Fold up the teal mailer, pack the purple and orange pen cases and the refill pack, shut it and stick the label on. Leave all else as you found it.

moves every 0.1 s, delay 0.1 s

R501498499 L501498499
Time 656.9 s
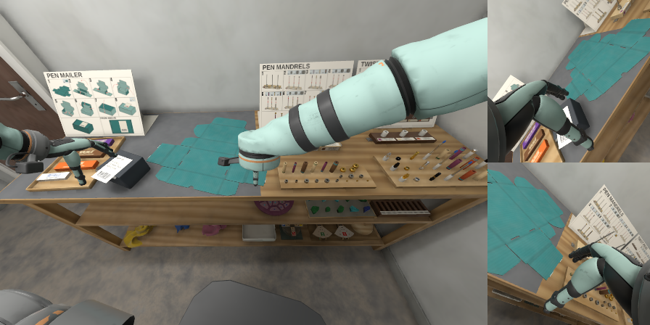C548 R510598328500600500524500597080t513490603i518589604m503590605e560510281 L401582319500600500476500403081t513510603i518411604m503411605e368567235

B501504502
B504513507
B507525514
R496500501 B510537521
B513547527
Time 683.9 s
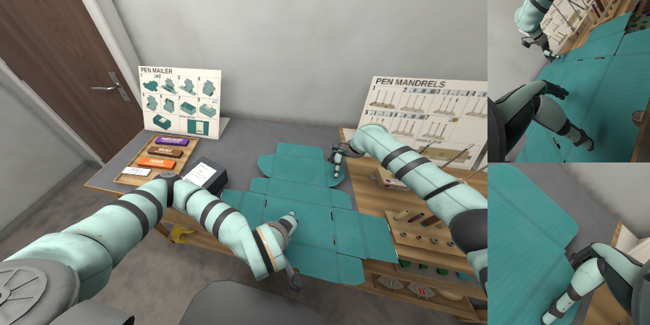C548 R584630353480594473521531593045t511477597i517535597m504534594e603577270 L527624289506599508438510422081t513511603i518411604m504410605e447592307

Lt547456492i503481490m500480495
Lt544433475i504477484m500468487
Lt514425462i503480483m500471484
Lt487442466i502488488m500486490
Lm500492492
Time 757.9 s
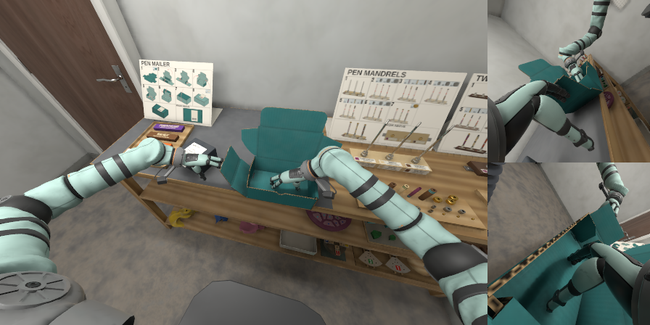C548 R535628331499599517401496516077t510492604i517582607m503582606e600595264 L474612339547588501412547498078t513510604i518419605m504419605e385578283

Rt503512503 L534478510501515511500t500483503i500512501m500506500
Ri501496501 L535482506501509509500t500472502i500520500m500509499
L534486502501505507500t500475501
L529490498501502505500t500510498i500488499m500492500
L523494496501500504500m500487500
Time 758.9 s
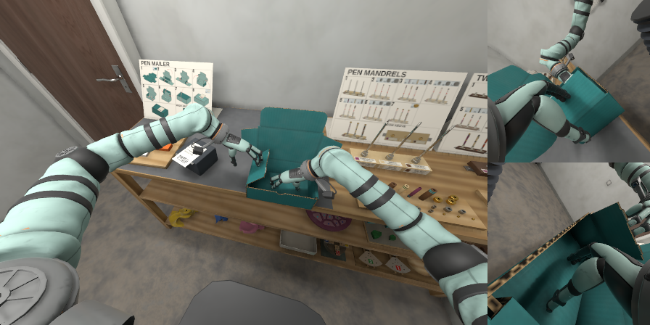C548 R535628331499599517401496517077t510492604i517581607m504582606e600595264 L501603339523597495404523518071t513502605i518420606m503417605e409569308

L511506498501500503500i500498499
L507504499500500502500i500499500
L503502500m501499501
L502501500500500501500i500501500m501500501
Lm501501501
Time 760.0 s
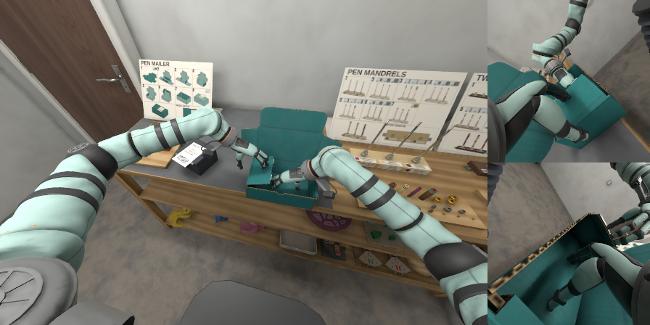C548 R536628331499599517401497516075t510494604i517581607m504582606e600595264 L506607338516599497403517518065t513499604i518424605m504418605e414568311

R510510499t503504501i500500499 L507514500502500507500t500495500i500506500m500505500
Rt503500500i500502499m499502500 L505513500502500507500t500495500i500506500m500505500
L504511500501500506500t500495500i500505500m500505500
Rt503497500i500504499 L505508500t500495500i500505500m500505500
Rt503496500i500505499 L505507500500500502500t500496500i500505500m500505500
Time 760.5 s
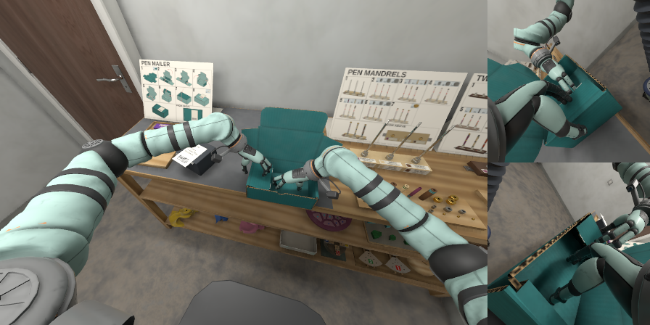C548 R538627331500599517401497516068t509500606i517578607m503583606e602594264 L508614338505600499402505519051t513492604i518432605m504426605e420568313

L502510501500500502500t500496500i500505500m500505500
Rt503498500i500502499 L500512501501500503500t500496500i500499500m500505500
Rt503499500i500499500m500499500 L500511501501500504500t500501500m500505500
L500509501501501504500m500505500
Rt503498500i500501500 L500508502500501503500t500497500i500502500m500501500
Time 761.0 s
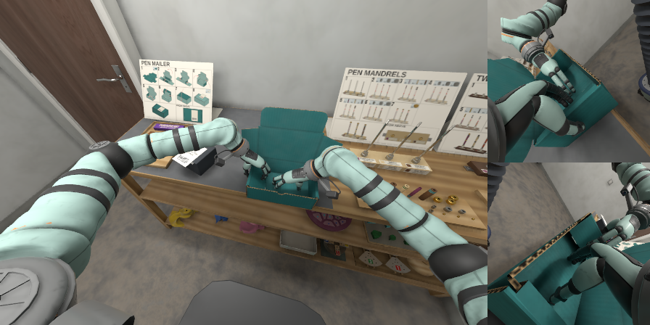C548 R538627331500599517401497516069t509501606i517581606m503584606e602594264 L508619338500600500402500519041t513487604i518434605m504433605e422570314

Rt503496500m500501500 L499507502500500503500t500492499i500505500m500501500
Rt503495499i500502499 L499506501501500504500i500505500
L499505501501501504500t500494500i500505500m500502500
Rt503495499 L499505501501501503500t500496500i500505500m500503500
Rt504492499i501503500m500501500 L499504501501501503500t500496500m500503500
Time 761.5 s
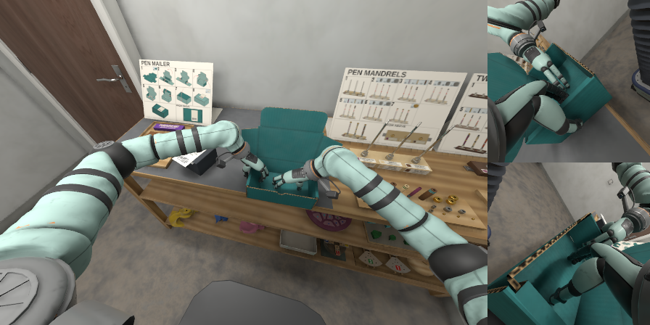C548 R538627331500599517401498517070t509500606i517582606m503584606e602594264 L507623339494600501402494520032t513481604i518438605m504435605e423570314

Rt505491499 L499503501t500496499i500505499m500504499
Rt505490498i500501500 L500501501i500505499
Rt506489498
Rt507488497 Lt500497500
R502500500500500500500t507488497 L502500500i500506500m500503500
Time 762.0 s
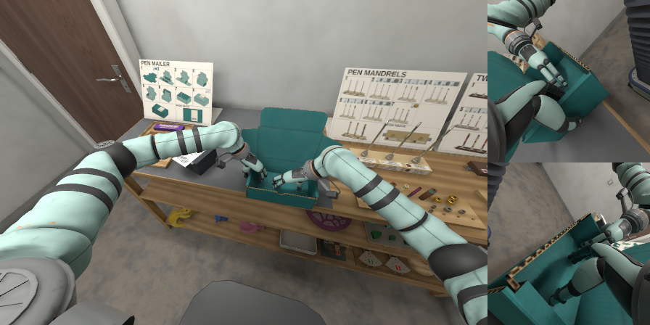C548 R537627331500599517401497516073t509499605i518585605m503585606e602594264 L506624339492600502403492521025t513477603i518440605m504438605e423570314

Rt508487497 Lt500496499i500507499
Rt503495499 L500499500t500492498i500508499m500504500
Rt498503501 Lt500489497
Rt497506502 Lt500488497i499508498m500503499
R499500499498501501500t497506502 L499500498t501487497i499509498m500504499
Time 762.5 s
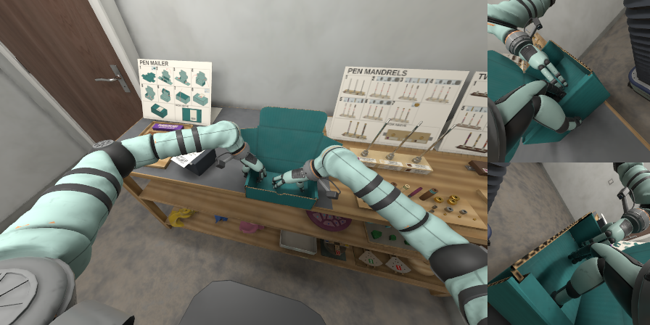C548 R537627330501599517401498516080t515489603i517586605m503585606e601594262 L505623338492600502403492521023t513477604i518442605m504441605e422569313

R500503500494502502500t498506502 L498500497t501486496i499510498
R500504500493502502500 L497501497
Rt499506502 L496501498t502484495i500512497m500505499
Rt500506502
Rt501506502m500499500 Lt502483494i500514496m500506498
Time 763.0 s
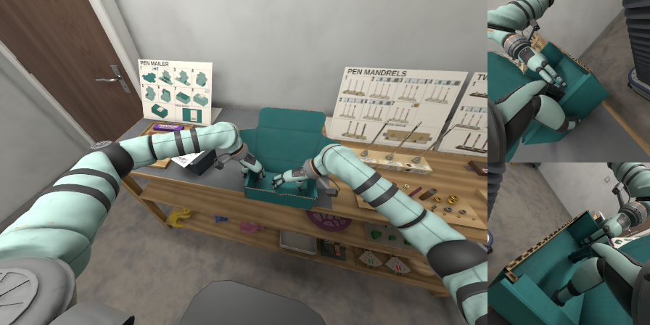C548 R537628330499600510402497519080t511492604i517586605m503586605e600593264 L504624338492600502403492521022t513476604i517442605m503441605e421570313

Rm500498500
Rt502506502i501499500 Lt502481494i500515496m500507498
Rt502507502
Rm500497500 Lt503479493i500516495
hold
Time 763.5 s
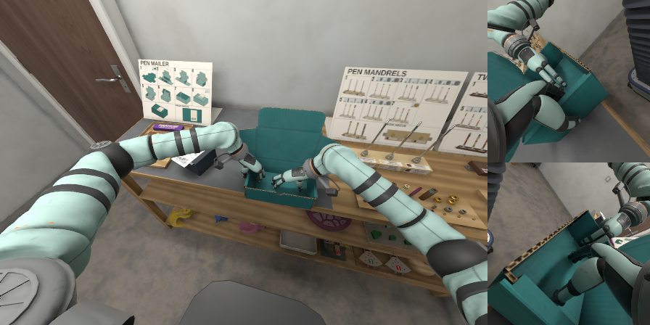C548 R537628330499600509402497519080t511492604i518585605m504587605e600593264 L504624338492600502403492521021t513475604i518443605m503442605e421570313

Rt503508501i500499500 Lt503478491i499517494m501508497
Lt503477491
Rm499497501 L500500499500501500500t503476490i499517495m500508498
Rt503510502i499499500 Lt503476490i499516495
Lt503475489i499515495m500505499
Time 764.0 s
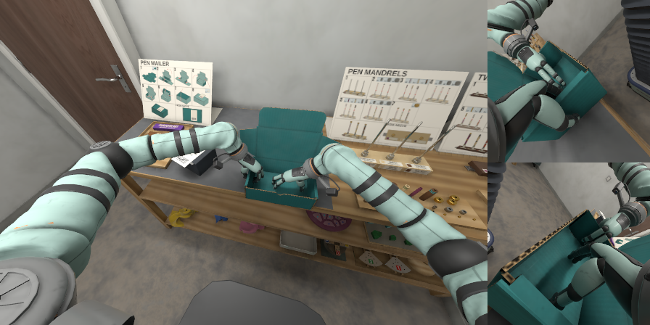C548 R537628330500600509402498519080t512491603i518585605m504585605e601593264 L504624338492600502403492522009t513471603i518450604m503448603e421570313

Rt503510503 Lt503475488i499512495m500506498
Rt503511503 Lt504474487i500513494
R501504500i500501500 L503500499500500498500t504473486i500515494m500505498
Rt504512503m500499501 L503500500499500493500
L502500501497500489500
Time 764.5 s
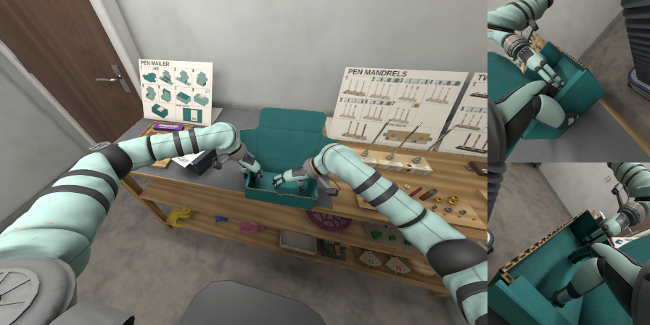C548 R537628330499600509402498519080t512492604i517585605m503585605e601593264 L504624338494600502403494522004t513469603i515453603m503452603e420570313

L501500501497500487500
L501500501497500487500m501505498
L501500501497500488500
R500504499t503512502m500500501 L501499500498500490500
L502499500499500494500
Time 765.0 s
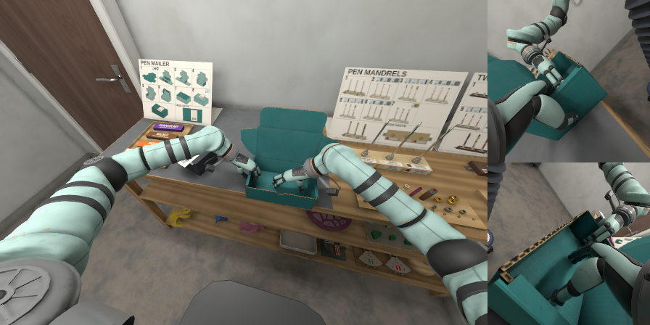C548 R538628331499600510402498519079t513493604i517585605m503584605e601593264 L503624338517599496404517522004t512468602i514452604m504451604e415577308

hold
Lt504475487i503516492m500507496
Rt503512503m500501500 L503499499500500499500
hold
hold
L505502499508499506500t504480491i503513494m500505497
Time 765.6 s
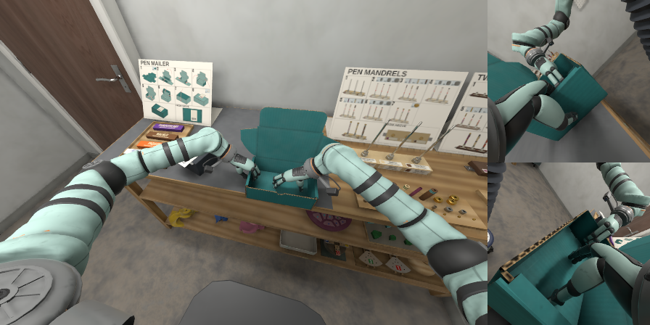C548 R538628330499600510402498519079t513493604i517585605m503585606e601593264 L503624338520598496404520521004t512468602i514452604m503451603e414579307

Rt502511502 L506504499517499511500t503483493i503511495
Rm500501499 L505504499518500503500t502485494i501509496m500504498
L504505500517501493500t501486495i499507498m501503499
L503506501517501491500t500487495i499505498m501502499
L503506501517501493500t500487496
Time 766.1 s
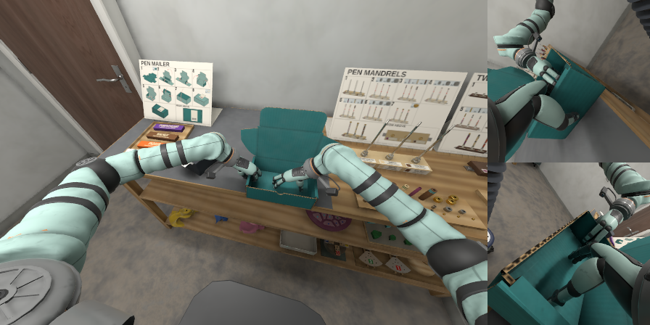C548 R538628331500600510402498519079t512493604i517585605m503585605e601593265 L504624339516596521404511524005t514469603i517453604m503452603e411578306

Rt504512502 L503505502516501495500t500488496i500505498
Rm500500501 L503504501515501496500i500504499
L503505501510500497500t500488496
L502506501i500506498m500500501
hold
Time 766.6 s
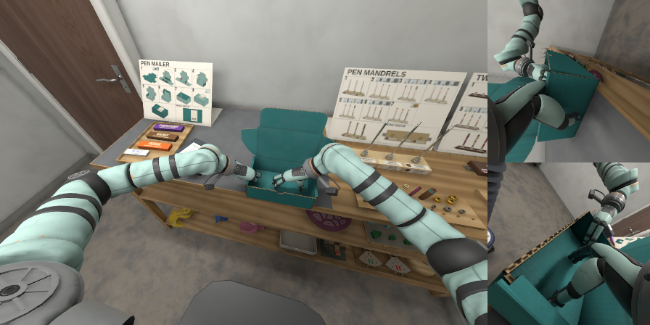C548 R538628331500600510402498519079t512494604i517585605m503586605e600592265 L504625340523586544405512528005t515471603i518453604m504452603e406582302

L502507501
Rm501499500 Li499505498
Lm500500499
hold
hold
R499497500t504511502 L500503500t501480492i500510496m500503499
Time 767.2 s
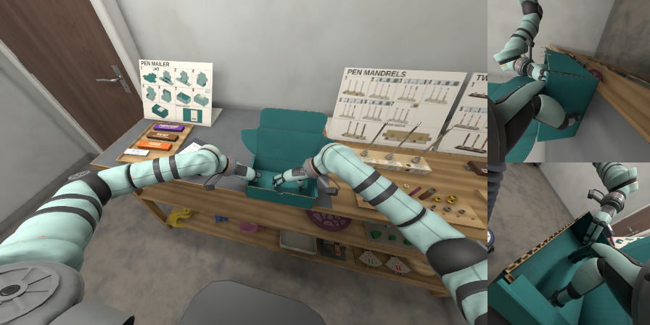C548 R538628331500600510402498519079t512493604i517585605m503586605e600592266 L504625340523587544404512527006t515471603i517454604m504451603e406582302

R499491500t504511503 L498500499t501476488i499512494m500504498
R497491503501500501500 L497500503500502499500t502475488i499514493m500506498
R493495506504501500500t501502501 L494500508498501500500t502476489i499516493
R490498511506501499500t500499500m499500500 L492499513496501501500
R488498515507502499500t498494499 L490499518494501502500t502477489
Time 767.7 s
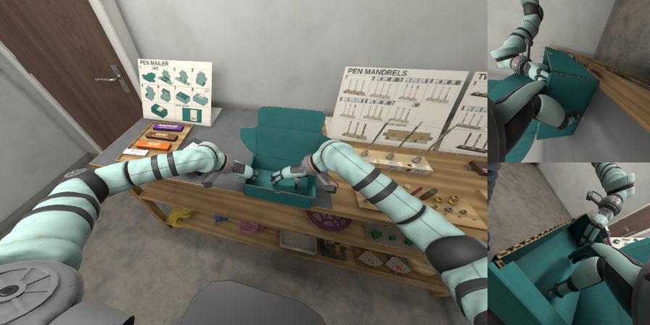C548 R535625333500599513402497520070t516503607i517585605m504585605e600591265 L502624341523588541405511528004t514468603i518452604m504451604e405580301

R487499517508502499500t497492498 L489500521492500503500
R487499517508502498500t497493498 L489499521492500503500
R489499515507502498500 L490499519493500503500
R491499512506501499500t499497499 L492499516494500502500
R493499508505501499500 L495499510495500502500
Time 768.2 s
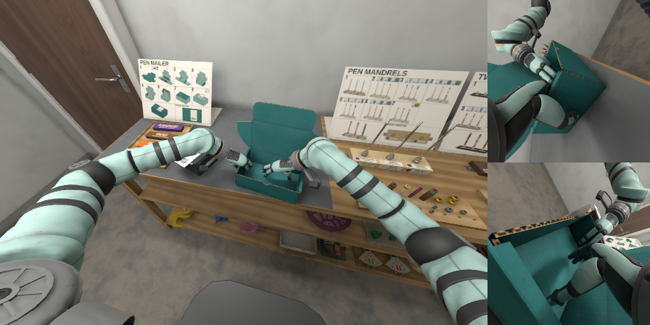C548 R529625342503597525403498523078t513495605i517585605m503585605e593592269 L496624352518594528404511527004t514468603i520453604m504451604e409577304

R496499504 L497499506
R499505501
R500511499501500500500
R500508499
R501504499 L500500499499500500500t503477489i497516492m500508497
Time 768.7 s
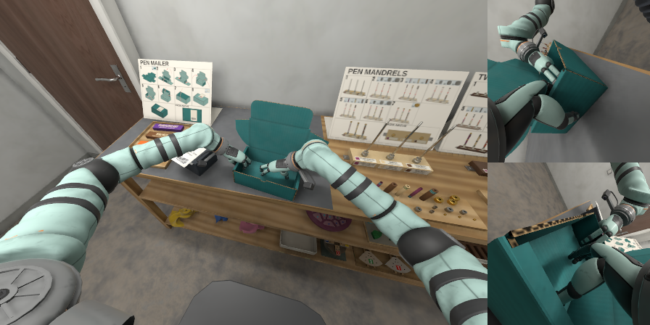C548 R527628344505596529403498523080t512492604i517585605m503585605e590594270 L495624354517595525404510527004t514468603i520453605m504450604e411576306

hold
Rt502502501 L501499500
Lt504482492i501513494m501506497
Ri501499501 Lt502494498i501505498m500502499
Rt503502501 L501498500t500501500i501500500m500499500
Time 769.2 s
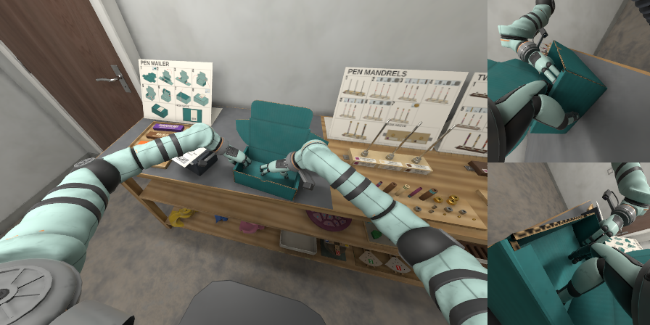C548 R527628345505596529403498523080t511493604i517586605m503585605e590594270 L495625355517595524404511527005t513469603i517453604m504450604e411577306

L500495500t500501500i500499500m500499500
Ri501499500 L500491500t500501500i500498500m500498500
L500486499t500502500i500498500m500498500
L500480499t500506500i500494500m500494500
Rt503503501i502499500 L501467499t500512500i500487500m500489501
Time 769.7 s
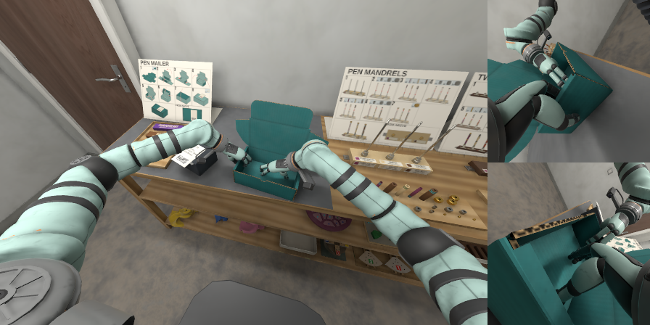C548 R527628345505596529403498523080t512493604i517586605m503585605e590594270 L495620355517595524404511527011t513472604i517449605m503447604e410575306

L499457500499499500500t500516501i500483500m500484501e496474505
L487467506492492501500t500513501m500489501
Rt503503501 L474482512484484502500i501494500
R501504499t504503501i501498501 L469490514481481502500
L468491514481481502500
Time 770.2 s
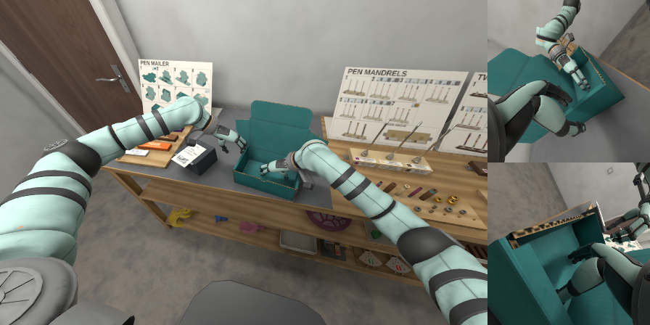C548 R527628345505595529403498523080t512493604i518586605m503585605e590594270 L487605358513599511401512509044t513489605i517432605m503432605e407564308

L469491514481481502500i500499500
L472491515481480502500
Rt504504501 L480492519483479500500
Ri501498501 L490493523485478498500
L502496527488477495500
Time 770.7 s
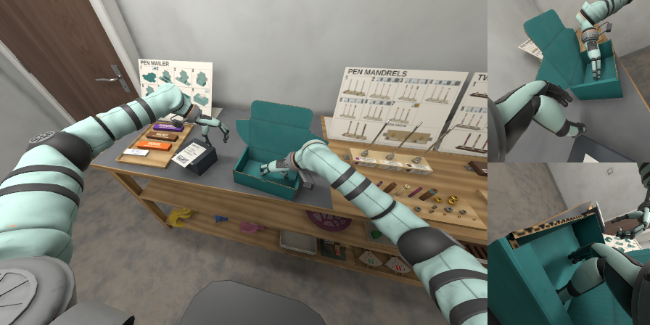C548 R527628345505595529403498523080t512493604i518585605m503585605e590594270 L473601366514597480406507467046t513490605i518431605m503432605e406558307

L512496530491476494500
L518497531492476493500
Rt505505501 L519497529493477493500
L512498517497485496500
Rt505505502 L505499505500495499500
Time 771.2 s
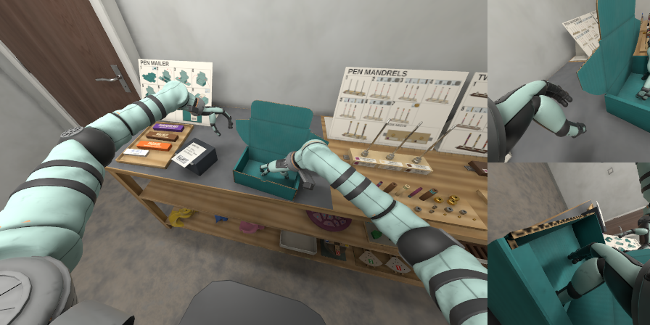C548 R527628345505595529403498523080t512492604i518585606m503585605e590594270 L480599382535590473429507430046t513490605i518431605m503432605e415559312

Rt505506502i501498500
hold
hold
hold
L500498498
hold
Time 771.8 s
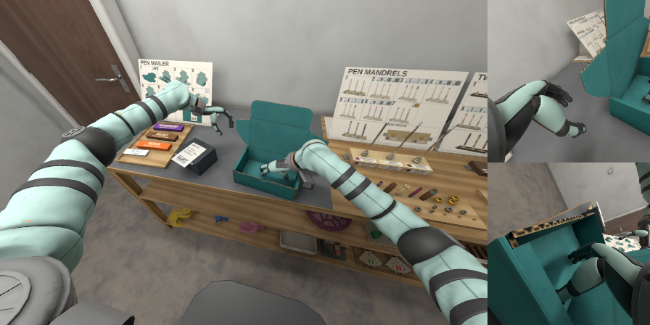C548 R527628345505595529403498523080t512493604i518586605m503585605e590594270 L480599383536590474431507428046t513490605i518431605m503432605e416559313

Rt505506502
Ri501497501
hold
Ri501496501
R501505499 L506499497498503501500e510497504
R501507499 L516498493493508501500e524498508
L522497490490511502500e535503511
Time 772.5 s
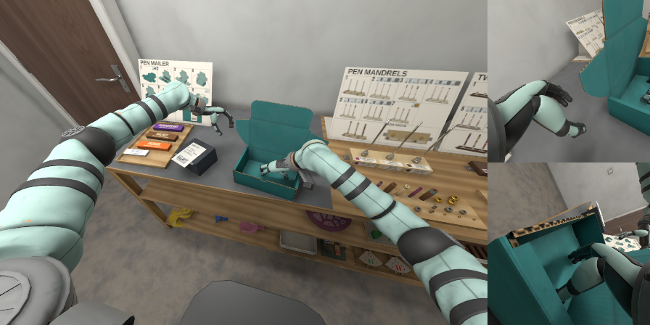C548 R527628345505595529403498523080t512493604i518586605m503585605e590594270 L481599382535589473429506430046t513490605i518431605m503432605e417559313

Rt506507501 L524498490490511502500e540505511
L515499486492509502500e523506505
L498499481
R501508499t506508502i501496502 L487500479500500499500
L486501478502497496500
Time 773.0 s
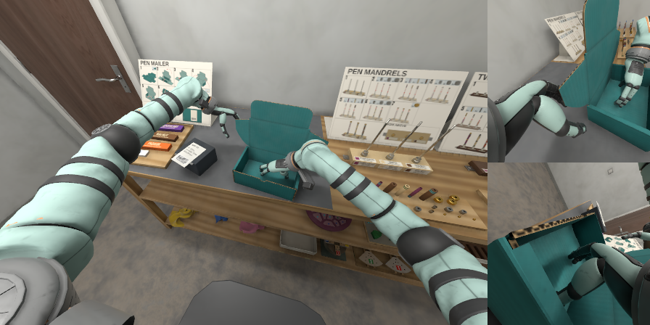C548 R527628345505595529403498523080t512492604i518586605m503585605e590594270 L488599374527585455419495442046t513490605i518431605m503432605e425561316

Ri501495502 L490503479503497495500
Rt507508502 L494504480504499494500i500502501
L497505482504500494500
Rt507509502 L500505483504500494500
L503503484503500494500
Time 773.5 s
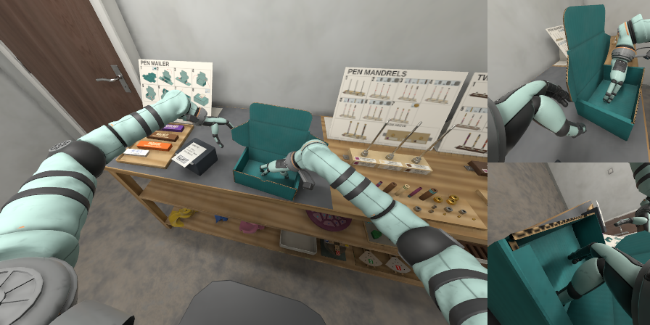C548 R527628345505595529403498523080t512492604i517585606m503585605e590594271 L483601364536585462421506439046t513490605i518430606m503432605e408565308

L506502485503500493500i500503500
Rt508510503 L509500486504500491500
Ri501496500 L512497487504500490500i501502499
Ri501497500 L515496487505498490500
Ri502497500 L518496487505494490500
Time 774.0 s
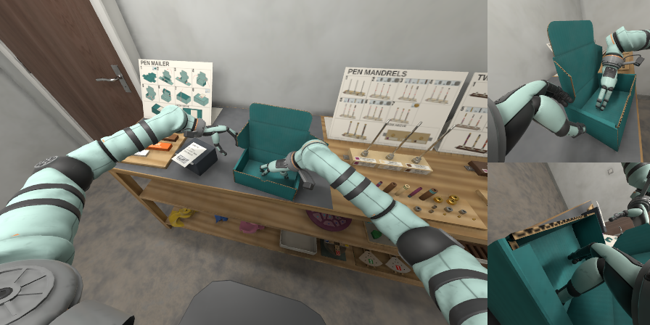C548 R527628345505595529403498523080t512493604i517584606m503585605e590594271 L487601356549582469423523440045t513490605i517433606m503432605e401571302

Rt508511503i502497500 L517496490505492491500
Ri502498499 L515497494506490494500i501498500
L513498496507489497500i501497500
Ri502499498 L512497496507489498500
Rt508510502 L511497496508489497500i500496501
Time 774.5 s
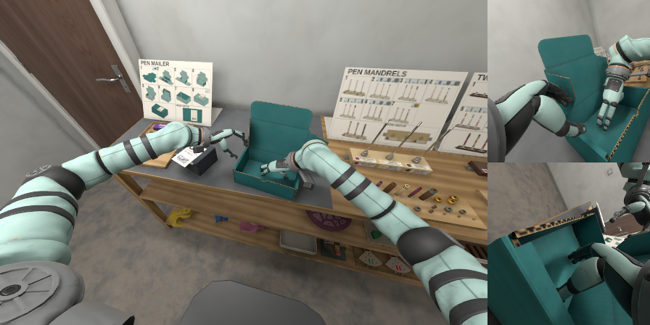C548 R527628345504595530403497523079t512493604i518586605m503585605e590594271 L496600352563577488438539432044t513490605i518434605m503432605e396572298

Ri502498501 L512498496510492497500
Ri501497502 L513499496511493498500
L512500499512491498500i500498500
Ri501496502 L511500502515490498500
L514501504517490496500
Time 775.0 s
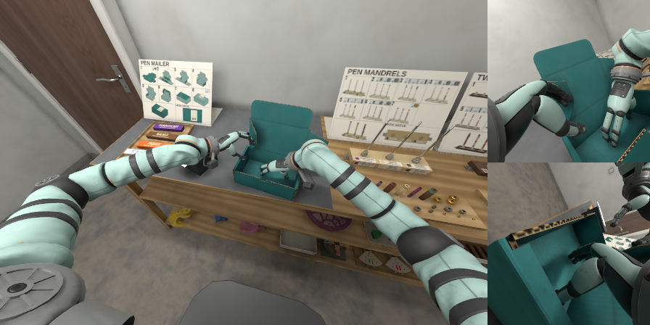C548 R527628345506595529403498523080t512493604i518586604m503585605e590594271 L502599351566574513452555432046t513490605i518431606m503432605e398582295

L518502507518494492500
L520504511519500489500
Ri501496502 L519506516518509488500
L513506516514513490500
Rt509510502i502495502 L506503512507507494500i500501500
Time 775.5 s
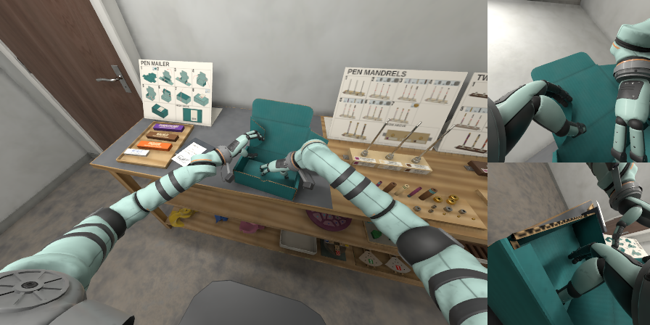C548 R527628345505595529403498523079t512494604i518586605m503585605e590594271 L512600357577553535465581453046t513490605i518430605m503433605e410602290

L503501507
L502500503500500500500m500498501
Li500501500
hold
Ri501496501 L496499496497499502500
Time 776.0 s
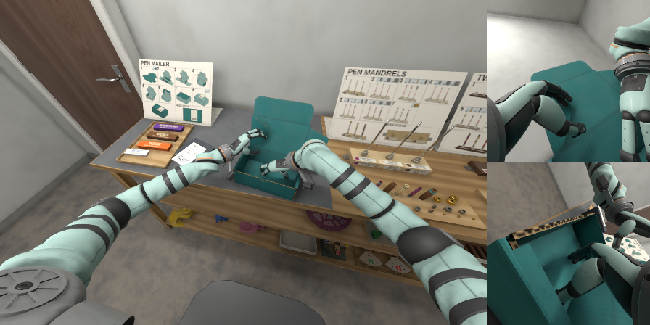C548 R527628345505595529403498523079t513493604i518585606m503585605e590594271 L513601360582547534467586461046t513490605i518431605m504432605e412599294

Ri501496500 L486498483491495507500
Rt509511502i501496500 L475497477485495512500m500498500
Ri501497500 L468496484480501513500
Ri501497499 L469497493479506512500m500499500
Ri502498499 L476497501483507510500m500501500
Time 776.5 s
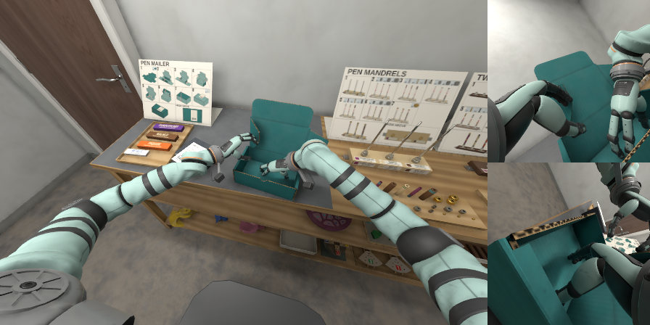C548 R527628345505595530403498523079t512493604i518584606m503585605e590594271 L503601352573564525457570444046t513490605i518432605m504430606e399591291

Ri502499498 L481496507487507508500
L481495509489506507500e508411521
Ri501498501 L481494509490504506500e513428513
Ri501495502 L488496505494503505500e511461507
Le506485503
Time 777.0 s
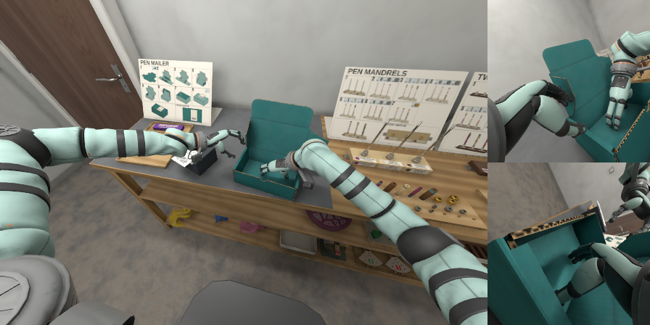C548 R527627345506595529403499523079t513493604i518586603m503585605e590593271 L491600354564577499442548435046t513490605i518432605m504431606e397547301

Ri501496502 L500499500
hold
hold
hold
R501489497t504509501i500494501m500497500 L493499489500502504500t500503500i500497500m500497500
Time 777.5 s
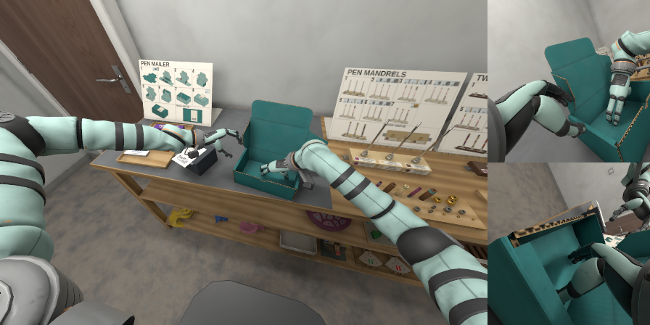C548 R527628345505595529403498523079t513494604i518586605m503585605e590594271 L490600354562578497440546435046t513490605i518432605m504431606e398543302

R502469495t501511500i500489500m500491500 L487500479501505509500t500509500i500491500m500492500
R506452491500501502500t497508499i499489500m500488500 L495499478503508513500t500514500i500486500m500487500
R513448486499502502500t496508499i500490499m500488500 L506499480504510517500t500514500i500487500m500487500
R526459483495509505500t498505500i500497500m500497500 L513500483504511519500
R536473482491518508500t500518498i500489499m500494499e529491484 L517502486505511519500
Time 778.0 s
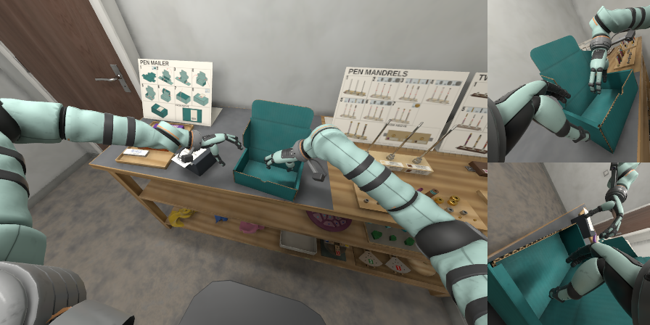C548 R530610341504596529403497525053t514507605i518572605m503573605e597586271 L488601345547588494426536443073t513503605i518417606m504419606e400531300

R539485482489522509500t500501500i500499500m500499500 L522503491506511518500
R539492482488523510500t500509499i500492500m500494500 L526504494507511518500
R539494482487523510500t500493500i500503500m500499500 L531505497509510517500
R539495482488523510500 L534508500510509516500
R539495482488523510500i500504500m500501500 L531518502508508513500
